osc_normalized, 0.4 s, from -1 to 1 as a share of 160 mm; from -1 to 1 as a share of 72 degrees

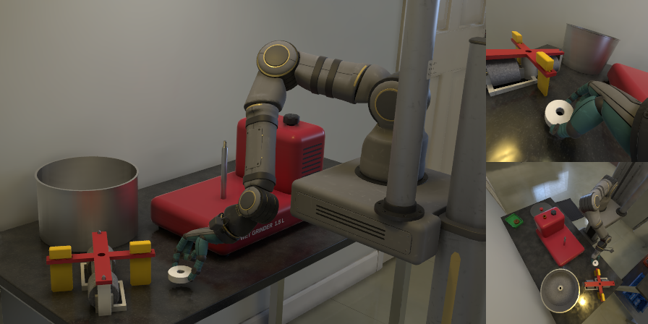R 311 351 32, 5 49 -87, 99 -10 0, 29, tips 13 10 104, 12 67 105, 5 37 57. Base. Camera -679 1227 731, 65 -69 -33, -72 -70 4

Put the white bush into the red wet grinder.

[0.154, -0.251, 0.316, 0.003, -0.001, -0.192, 0.64, 0.000, 0.000, 0.000, 0.000, 0.000, 0.000, 0.000, 0.000, -0.012, 0.000, 0.000, 0.000]
